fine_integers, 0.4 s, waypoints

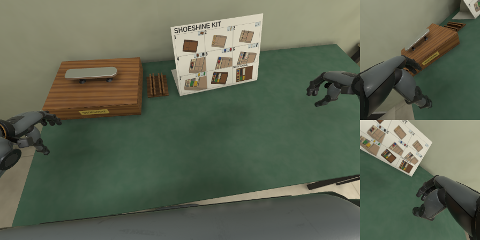R 440 -503 206, 0 0 -100, 100 -8 0, 29, tips 17 24 123, 26 70 124, 6 69 124, -13 40 67. L 398 376 176, -1 1 -100, -100 -2 1, 85, tips 16 4 123, 28 -97 124, 6 -98 124, -17 -97 121. Base. Head -6 58. Camera 118 -7 660, 52 -5 -85, -10 -100 0
44045,-50325,20556,23076,21244,18,2906,1684,2401,12345,2559,6968,12445,560,6944,12449,-1310,4017,6657,39757,37586,17593,-22366,22031,181,8509,1633,424,12321,2818,-9697,12429,560,-9773,12416,-1711,-9736,12120,0,0,0,-994,10177

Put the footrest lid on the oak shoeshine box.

done
